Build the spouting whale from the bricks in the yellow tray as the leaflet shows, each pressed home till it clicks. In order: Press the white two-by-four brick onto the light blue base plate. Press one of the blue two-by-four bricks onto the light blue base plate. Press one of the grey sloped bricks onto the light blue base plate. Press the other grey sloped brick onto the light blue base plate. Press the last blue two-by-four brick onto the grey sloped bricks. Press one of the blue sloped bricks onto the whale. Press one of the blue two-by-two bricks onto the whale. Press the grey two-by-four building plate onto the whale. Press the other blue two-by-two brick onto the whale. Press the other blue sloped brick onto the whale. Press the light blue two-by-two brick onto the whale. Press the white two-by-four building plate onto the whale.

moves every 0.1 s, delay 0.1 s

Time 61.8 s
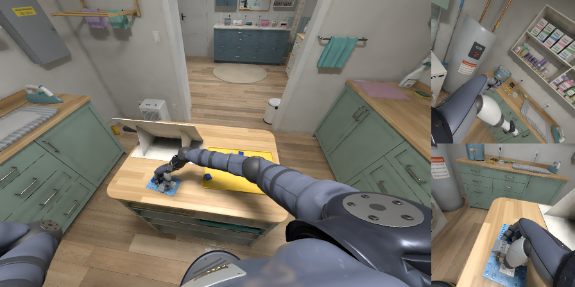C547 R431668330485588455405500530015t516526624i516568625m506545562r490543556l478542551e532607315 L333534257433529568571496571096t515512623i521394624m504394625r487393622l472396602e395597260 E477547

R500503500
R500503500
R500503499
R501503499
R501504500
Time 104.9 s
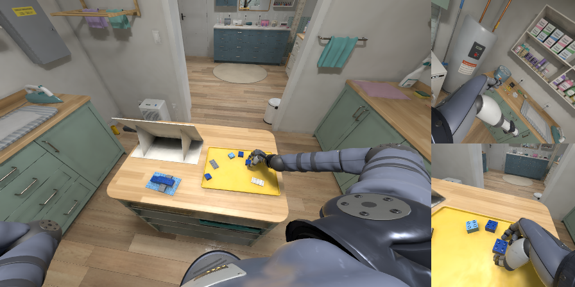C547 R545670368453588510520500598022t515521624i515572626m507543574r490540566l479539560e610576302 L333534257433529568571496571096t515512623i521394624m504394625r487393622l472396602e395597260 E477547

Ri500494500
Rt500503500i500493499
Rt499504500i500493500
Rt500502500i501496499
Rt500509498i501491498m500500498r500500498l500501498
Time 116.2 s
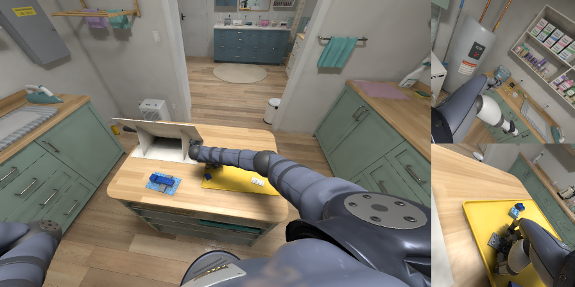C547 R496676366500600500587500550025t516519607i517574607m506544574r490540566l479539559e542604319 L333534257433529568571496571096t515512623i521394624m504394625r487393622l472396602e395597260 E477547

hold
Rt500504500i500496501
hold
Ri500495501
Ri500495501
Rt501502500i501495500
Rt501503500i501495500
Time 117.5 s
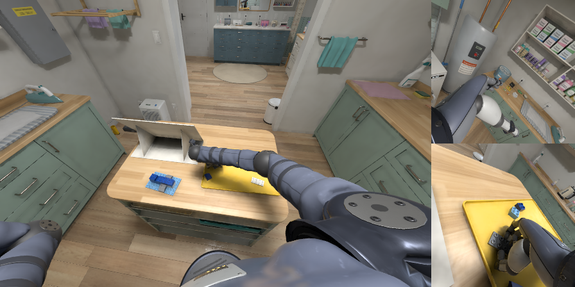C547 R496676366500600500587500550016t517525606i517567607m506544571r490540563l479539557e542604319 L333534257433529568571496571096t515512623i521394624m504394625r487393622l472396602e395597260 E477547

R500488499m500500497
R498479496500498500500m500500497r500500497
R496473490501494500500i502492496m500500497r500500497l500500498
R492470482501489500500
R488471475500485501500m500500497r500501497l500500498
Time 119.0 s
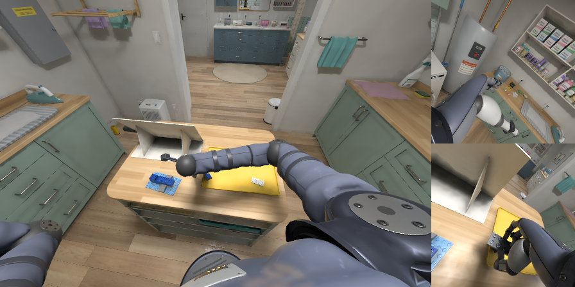C547 R475647339497600501525500597016t518525607i518567608m506545563r490542556l478542551e550595325 L333534257433529568571496571096t515512623i521394624m504394625r487393622l472396602e395597260 E477547

R480493488500482501500e495494504
R480493490500481501500
R479494491499481501500
R479495492499481501500
R478497493500481501500
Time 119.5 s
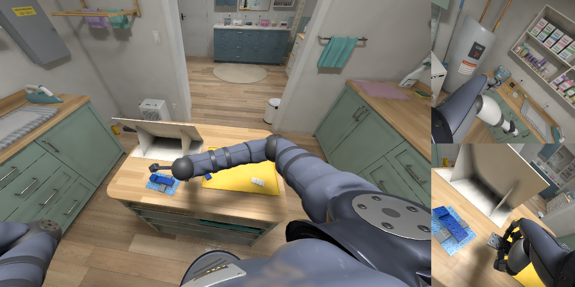C547 R463643333495600499490501600016t518525607i518567608m506545563r490542556l478542551e547592327 L333534257433529568571496571096t515512623i521394624m504394625r487393622l472396602e394597260 E477547

R477498494500481501500
R477498496499481501500e495492504
R477499498499482502500e495491504
R477500500499482502500
R477500500499481501500
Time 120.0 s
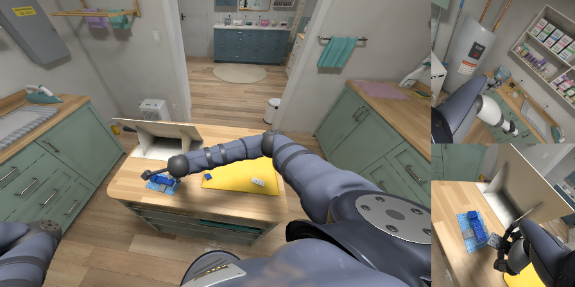C547 R451643331495600496456501590016t518525607i518567608m506545563r490542556l478542551e543588329 L333534257433529568571496571096t515512623i521394624m504394625r487393622l472396602e395597260 E477547

R476502501500481501500
R475503503500481501500
R475504505499481501500
R474506506499481501500
R474508508499482501500e483493501
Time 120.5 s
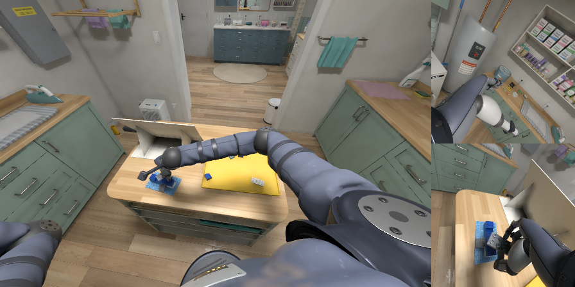C547 R437645333496600493427502569016t518525607i518567608m506545563r490542556l478542551e537586329 L333534257433529568571496571096t515512623i521394624m504394625r487393622l472396602e395597260 E477547

R474509509499482501500e480492500
R473512511499481501500
R473515513499481501500
R474517514499483501500
R477519514500486501500
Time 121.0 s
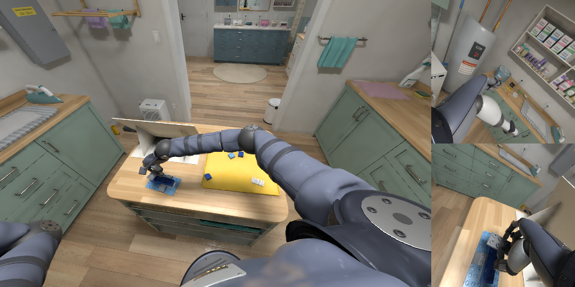C547 R422652339498599490408502540016t518525607i518567608m506545563r490542556l478542551e523583327 L333534257433529568571496571096t515512623i521394624m504394625r487393622l472396602e395597260 E477547

R482522511500489501500
R488524508500493501500
R495521504500496500500
R499516501500499500500
R501508500
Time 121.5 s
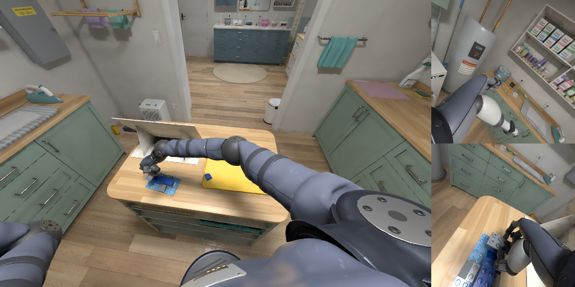C547 R417663342499599489404502528016t518525607i518567608m506545563r490542556l478542551e513589320 L333534257433530568571496571096t515512623i521394624m504394625r487393622l472396602e395597260 E477547

hold
hold
R500500500
hold
R500502500
R500504501
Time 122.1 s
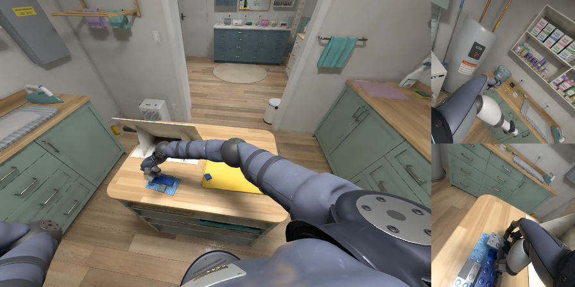C547 R417664342499599489404502529016t518525607i518567608m506545563r490542556l478542551e513590320 L333534257433529568571496571096t515512623i521394624m504394625r487393622l472396602e395597260 E477547

R500504501
R500503500
R500503500
R500503500
R500503499
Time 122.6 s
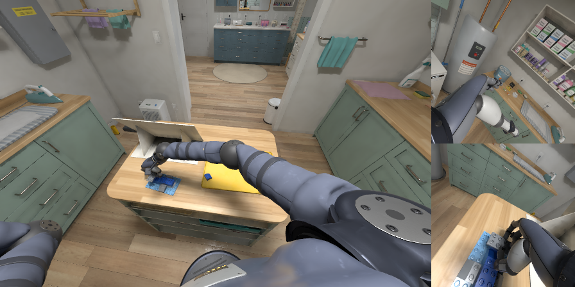C547 R417665343499599489404502529016t518525607i518567608m506545563r490542556l478542551e512591319 L333534257433529568571496571096t515512623i521394624m504394625r487393622l472396602e395597260 E477547

R500505499
R500506499
R500506499
R500505500
hold
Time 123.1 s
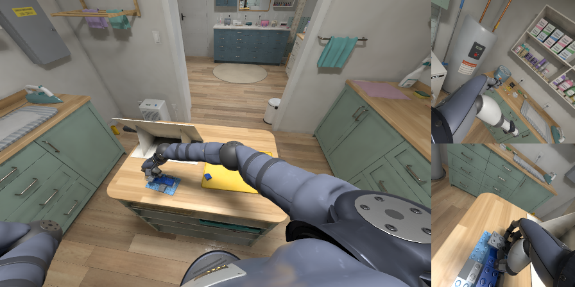C547 R416667343498599489404502529016t518525606i518567607m506545563r490542556l478542551e511591318 L333534257433529568571496571096t515512623i521394624m504394625r487393622l472396602e395597260 E477547

hold
R501502500t499505498i500494498r500501500
Rt500502499i500498499
R501501500t500499500i500501500r500499500
Rt500497500i500502500r500499500
Rt500496500i500503500
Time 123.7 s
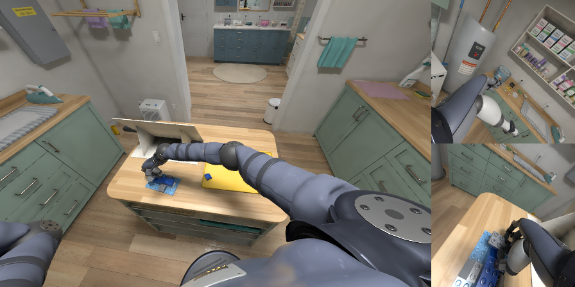C547 R417667343499599489404502528017t518525606i518568607m506545563r490542556l478542551e512591318 L333534257433529568571496571096t515512623i521394624m504394625r487393622l472396602e395597260 E477547

R500499500t499495500i500504500
R501493500t497492501i499507500m500499505r500500503l500498504
R503486499t498493500i499505500m500498507r500499503l500499503
R508485496t499498500m500499509r500499507l501498506e515489514
R514489493i499501500m500500506l501499503
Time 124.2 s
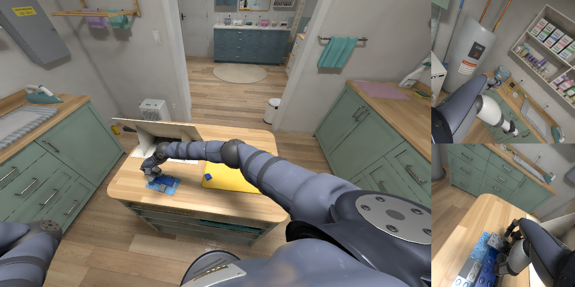C547 R418663342499599489404502529028t516516607i517575607m506543568r490541559l478540554e515589322 L333534257433529568571496571096t515512623i521394624m504394625r487393622l472396602e395597260 E477547

R515496493m500501504
R513503494r500500502l500500502
R507507496r500500502
R502508498m500500501r500500502
R500510499r500500502l500500502
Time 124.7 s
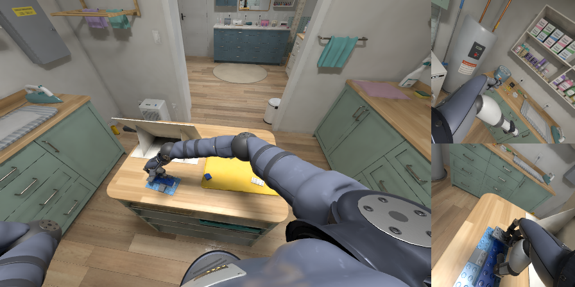C547 R423663339499599489404502529027t516518606i516576607m506544574r490540565l478539558e521589324 L333534257433529568571496571096t515512623i521394624m504394625r487393622l472396602e394597260 E477547

R500511499
R501513499
R502517498
R503516499i499502503l501500500
R503515499i499503504
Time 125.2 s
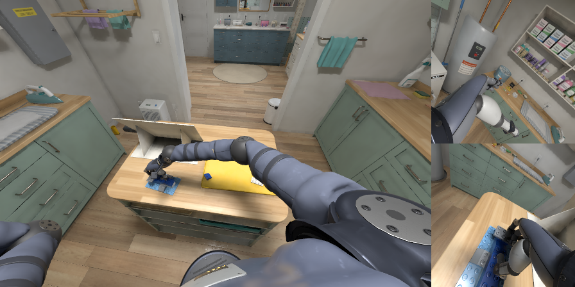C547 R422666340496599490404499529026t516518606i517574604m506544574r490540566l478539560e520591323 L333534257433529568571496571096t515512623i521394624m504394625r487393622l472396602e394597261 E477547

Ri499503505
R503514499i499504505
R503509500i499505506
R503504500
R502498501i499505505
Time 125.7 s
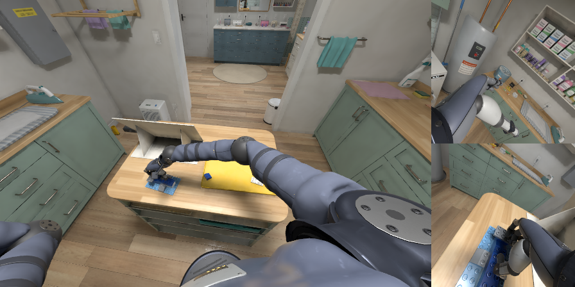C547 R423665340496599490404499529027t516518606i517575607m506544574r490540566l479539559e521591324 L333534257433529568571496571096t515512623i521394624m504394625r487393622l472396602e394597261 E477547

R501494501
R500489501
R500486500
R500490500i500498498
Ri500497497
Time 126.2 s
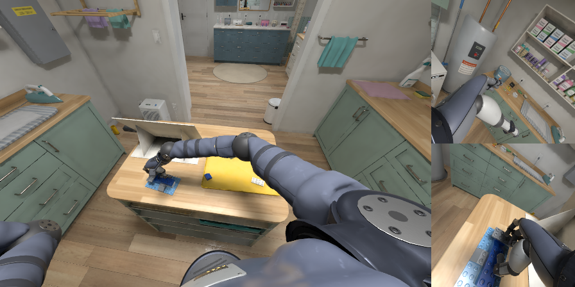C547 R423660339499599489404502529029t516518606i516579611m506544574r490540566l479539559e522588325 L333534257433529568571496571096t515512623i521394624m504394625r487393622l472396602e394597260 E477547

hold
hold
R506490500500502500500e506491507
R513481501499504500500
R526478504498508501500
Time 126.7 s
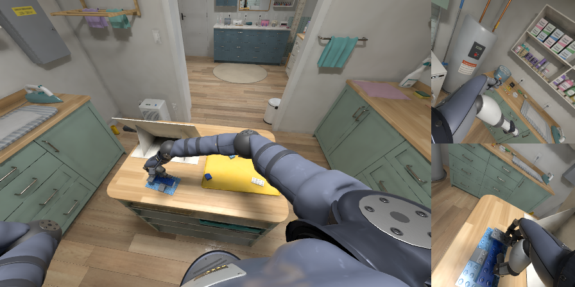C547 R426656339498599489405502531027t516518606i516576608m506544574r490541566l479539559e526585327 L333534257433530568571496571096t515512623i521394624m504394625r487393622l472396602e395597260 E477547

R533482505497511501500
R524489505497508501500
hold
hold
R498500499
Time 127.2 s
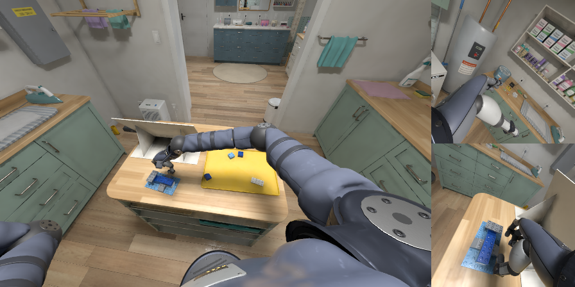C547 R435651341496599486409502541027t516518606i516576608m506544574r490541566l479539559e536583330 L333534257433529568571496571096t515512623i521394624m504394625r487393622l472396602e394597260 E477547

hold
Rt501498504i499503505
Rt502491513i498512514
Rt501481517i499523516
Rt498474512i500525509
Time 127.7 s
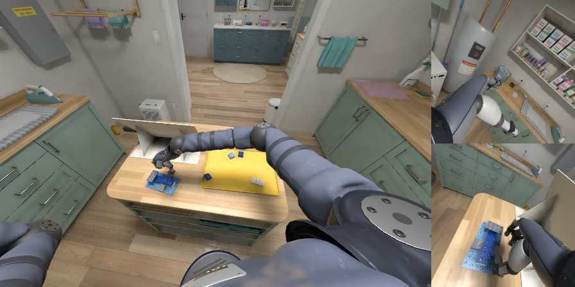C547 R435651341496599486409502541043t518509619i514589622m506544574r490541566l479539559e536583330 L333534257433529568571496571096t515512623i521394624m504394625r487393622l472396602e394597260 E477547

Rt498479505i501515502
Rt500489500i501506499
Rt500496499
hold
hold
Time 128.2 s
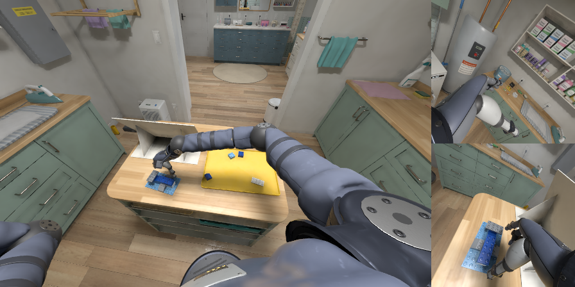C547 R435651341496599486409502541071t516489623i515605624m506544574r490541566l479539559e536583330 L333534257433529568571496571096t515512623i521394624m504394625r487393622l472396602e395597260 E477547

R522496504499508501500t499511501i500486502
R544492509497515502500t500517502i500482502
R554492513496518503500t500516501i500484501
R554494513495518504500t500513500i500488500e553499496
R552497513496518504500t500512500i500488500e551499492
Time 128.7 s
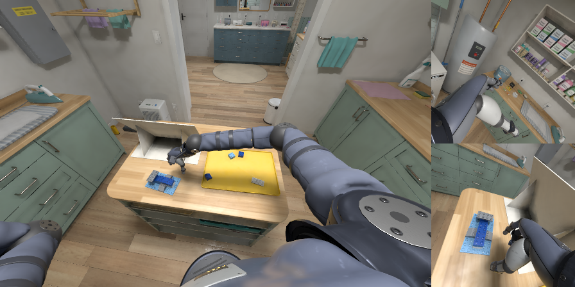C547 R455648346487598483422501562044t516506625i515586625m506544574r490541566l479539559e558583330 L333534257433529568571496571096t515512623i521394624m504394625r487393622l472396602e394597260 E477547

R550498514496518503500t500513500i500488500e548499489
R549500515496518503500t500511499m500500499r500500499l500500499e546499486
R550501516497518504500t500501500i500498500m500499500r500499500l500499500e544497484
R550501517497518504500t500502500i500499500
R550502517497518504500t500506499i501491498m500500499r500500499l501500500
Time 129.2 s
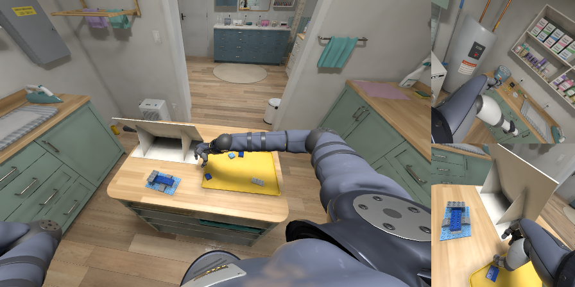C547 R482648354474595483448501585028t515517624i515575625m506543574r490540566l479539559e584582323 L333534257433529568571496571096t515512623i521394624m504394625r487393622l472396602e395597260 E477547

R549503518498518505500t501520496i502479495m500500497r500500497l500501498
R549504519498518505500t500503500i500497500m500501500r500501500l500501500
R548505519499518505500t500495501i499508502r500500501l500500501
R548506520499518505500t499489502m500500502
R548508521499518505500e521492484
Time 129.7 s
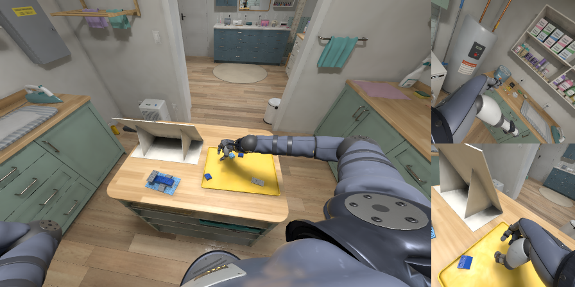C547 R508650365461592491479500598022t515521624i515573625m506544574r490540566l479539559e601580311 L333534257433529568571496571096t515512623i521394624m504394625r487393622l472396602e395597260 E477547

R547508522500518505500
R543509522500517504500
R539510520500515504500
R533510518500513503500
R526510515500511503500
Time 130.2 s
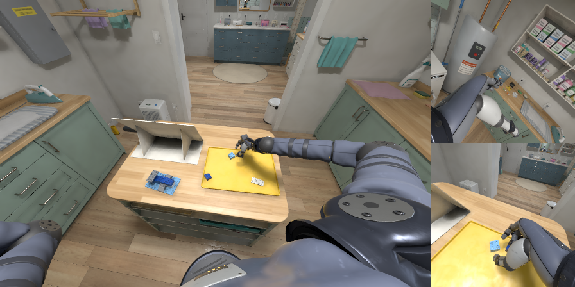C547 R530655377453588504509500600025t515519624i515574626m506543574r490540566l479539560e607578305 L333534257433529568571496571096t515512623i521394624m504394625r487393622l472396602e394597260 E477547

R518511511501508502500
R512511507501505501500
R505507503
hold
hold
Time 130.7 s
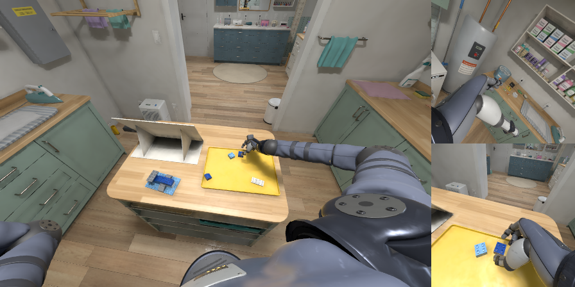C547 R536659381451587508517500599025t515519624i515574626m506543574r490540566l479539560e607580304 L333534257433529568571496571096t515512623i521394624m504394625r487393622l472396602e395597260 E477547

hold
R500506504
R501513508
R501517508
R500517505
R501514502
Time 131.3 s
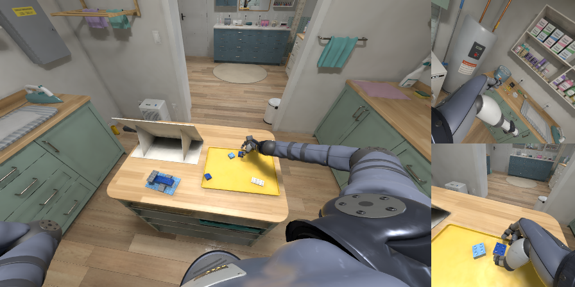C547 R536664383451587508517500599025t515519624i515574626m506543574r490540566l479539560e604584305 L333534257433529568571496571096t515512623i521394624m504394625r487393622l472396602e395597260 E477547

R500512500
R500509500
R500507500
R500504500
hold
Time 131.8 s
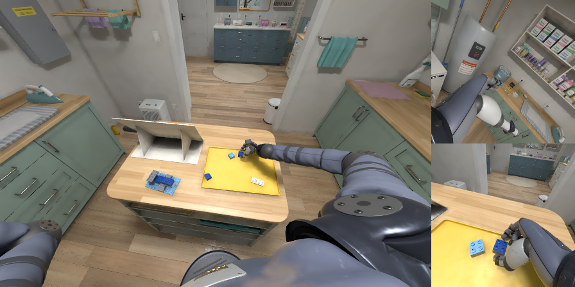C547 R536670384451587508517500599025t515519624i515574626m506543574r490540566l479539560e602588305 L333534257433529568571496571096t515512623i521394624m504394625r487393622l472396602e395597260 E477547

hold
hold
Rt500505500i500494500
hold
Rt500505500i500494500
Rt500504500i500494500
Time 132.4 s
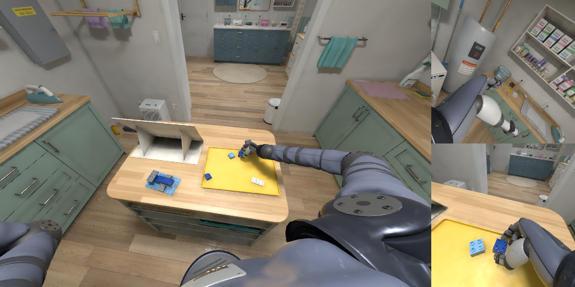C547 R536670384451587508517500599018t515523624i515569626m506543574r490540566l479539560e603588305 L333534257433529568571496571096t515512623i521394624m504394625r487393622l472396602e395597260 E477547

Rt500504500i500494500
Rt500502500i500496499
Rt501508498i501491497m500500498r500500498l500500498
Rt501514496i502486495m500500497r500500497
R500495500t501516496i502485496m500500497l501500497
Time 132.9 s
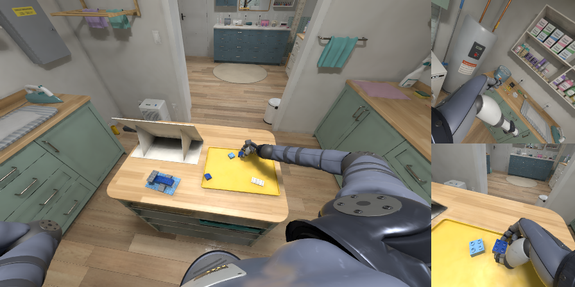C547 R536670384451587508517500599016t515524624i515566625m506543572r490540564l479539558e603588305 L333534257433529568571496571096t515512623i521394624m504394625r487393622l472396602e395597260 E477547

R499487499t501517496i502485496m500500497r500500497l501501497e504489503
R495479497m500500497r500500497
R486474494500501500500m500500497l500500498
R476473489m500500497r500500497l500500498
R465474485500501500500
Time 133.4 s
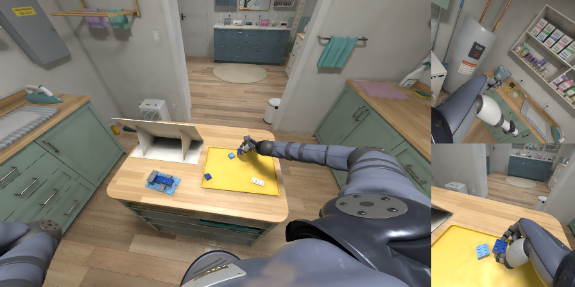C547 R530659381451587509518500598015t515525624i515566625m506543568r490540560l479540555e605583306 L333534257433529568571496571096t515512623i521394624m504394625r487393622l472396602e394597260 E477547

R459477482m500500497r500501497l500501498
R456481480499501500500
R455485480499502500500m500500497r500501498l500501498e482512511
R454487480500502500500e478514512
R453488480e474517512
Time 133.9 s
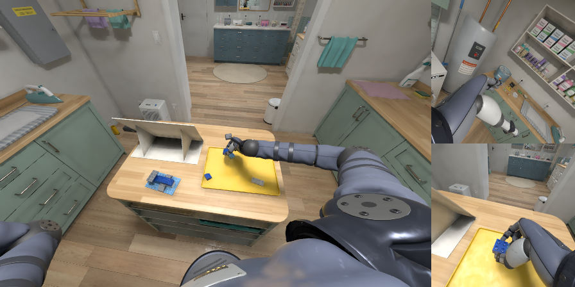C547 R507649371452587510521500598015t515525624i515566625m507544564r490541557l478541552e597588310 L333534257433529568571496571096t515512623i521394624m504394625r487393622l472396602e395597260 E477547

R453490479500501500500m500501499r499501499l500501499e470519512
R453491479500502500500e466520512
R453493479500502500500e463520510
R452494478r500502499e459519509
R452495478500501500500e457518508
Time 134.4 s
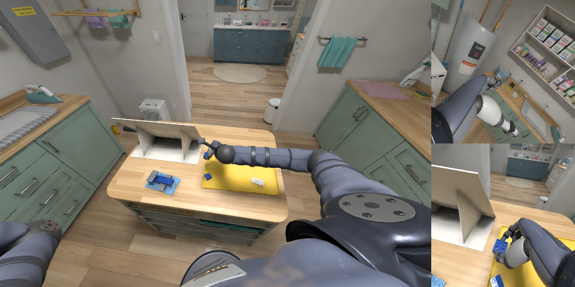C547 R481644359452587512523500597015t515525624i515566625m507544563r490542556l478542551e578599316 L333534257433529568571496571096t515512623i521394624m504394625r487393622l472396602e395597260 E477547

R453496479500502500500e454517506
R453498479500502500500e452516503
R453500479500502500500e451514500
R453501479500502500500e450512498
R453503479e450510495
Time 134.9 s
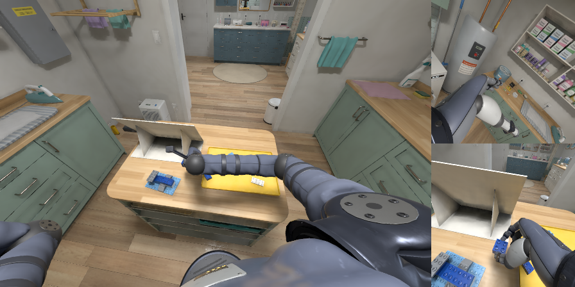C547 R456644348453587513527500596015t515525624i515566625m507544563r490543556l478542551e552607317 L333534257433529568570496571096t515512623i521394624m504394625r487393622l472396602e395597260 E477547

R454507479500501500500e451509492
R457510481500502500500e455507489
R463514483e461506487
R472517487e471505487
R482520491e482506489
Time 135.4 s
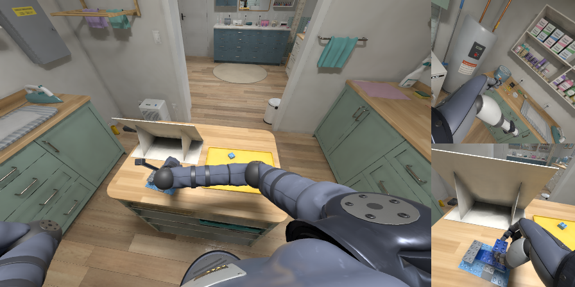C547 R434650338453587514529500596015t515525624i515566625m507544563r490543556l478542551e530611311 L333535257433530568571496571096t515512623i521394624m504394625r487393622l472396602e395597260 E477547

R491520495e490505492
R497516498
R501510500500501501500
R501505500
R500501500500500500500
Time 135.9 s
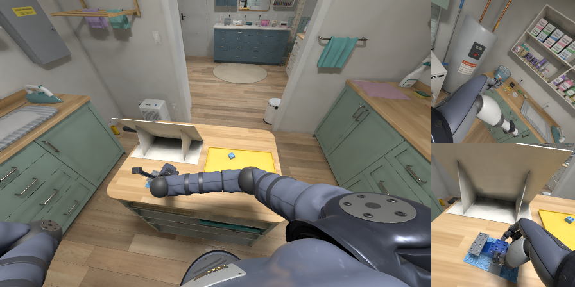C547 R432657337453587515530500595015t515525624i515566625m507544563r490543556l478542551e528613308 L333534257433529568571496571096t515512623i521394624m504394625r487393622l472396602e395597260 E477547

hold
hold
R501502500
R502503500
R502504500
R500503500
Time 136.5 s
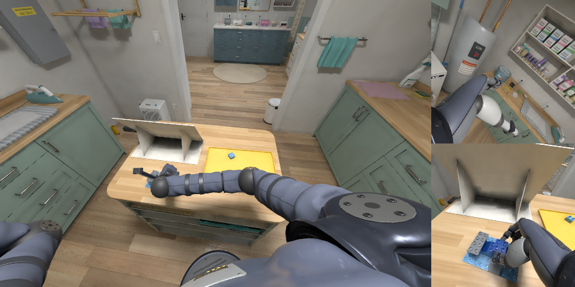C547 R432658337453587515530500596015t515525624i515566625m507544563r490543556l478542551e528613308 L333534257433529568571496571096t515512623i521394624m504394625r487393622l472396602e395597260 E477547

R500503500
R500503500
R500505500
R500506500
R501507500
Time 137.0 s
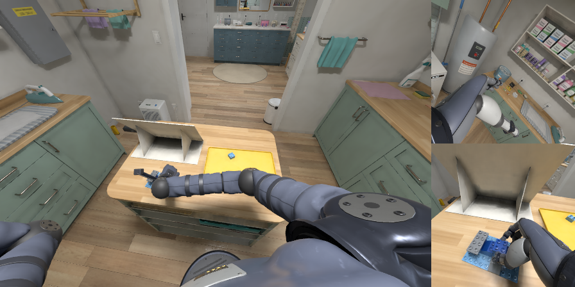C547 R432660337452587515529500596015t515525624i515566625m507544563r490543556l478542551e528613307 L333534257433529568571496571096t515512623i521394624m504394625r487393622l472396602e394597260 E477547

R501510500
R501512499
R500511499
hold
hold
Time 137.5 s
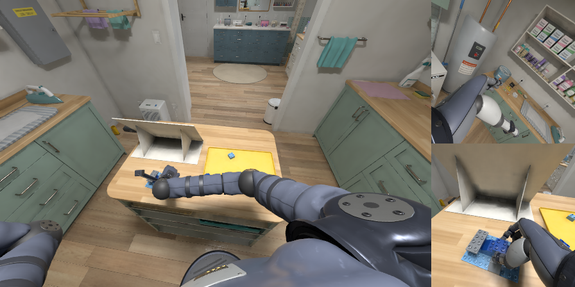C547 R432661337452586515530499596015t516525624i516566625m507544563r490543556l478542551e527614307 L333534257433529568571496571096t515512623i521394624m504394625r487393622l472396602e394597260 E477547

hold
R500507500t500508498i501492498
R500504500t501500500i500499500
R500502500t500498500i500501500
R500501500t500497500i500503500
R500499500t499497500i500504500
R500497500t499496500i500506500m500499503r500499502l500499501
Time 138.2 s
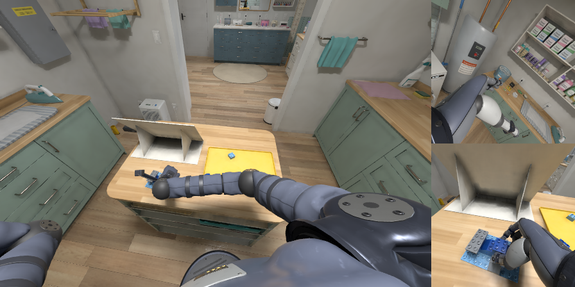C547 R432661337453587515530500596020t516522624i516569625m507544563r490543556l478542551e528614306 L333534257433530568571496571096t515512623i521394624m504394625r487393622l472396602e395597260 E477547

R500490500t499497500m500500506r500496504l501497503e500495505
R502482500500499500500m500498507r500499505l500499504e502494508
R508475501500497500500m500500506r500499503l500499503e511493512
R516471502500493500500m500500505r500501505l500501504
R528475504500488500500m500501504l501499505
